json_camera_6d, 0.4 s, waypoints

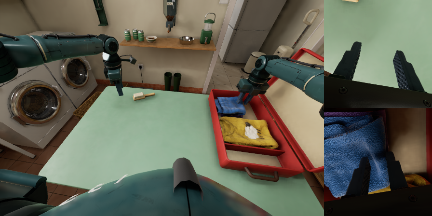R 419 -33 634, 0 69 72, 99 11 -11, 25. L -205 -92 604, -1 70 71, 22 70 -68, 50. Base. Head 9 46. Camera 507, 0 -70 -72
{"right": {"position": [0.419, -0.033, 0.634], "rotation": [0.155, -0.712, 0.685, 0.988, 0.110, -0.109], "gripper": 0.025}, "left": {"position": [-0.205, -0.092, 0.604], "rotation": [0.975, -0.153, 0.161, 0.222, 0.698, -0.681], "gripper": 0.050}, "base": [0.000, 0.000, 0.000], "head": [0.149, 0.800]}

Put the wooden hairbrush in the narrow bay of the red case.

{"right": {"position": [0.419, -0.061, 0.605], "rotation": [0.143, -0.716, 0.684, 0.990, 0.109, -0.092], "gripper": 0.027}, "left": {"position": [-0.205, -0.092, 0.604], "rotation": [0.977, -0.146, 0.153, 0.212, 0.699, -0.683], "gripper": 0.050}, "base": [0.000, 0.000, 0.000], "head": [0.149, 0.800]}
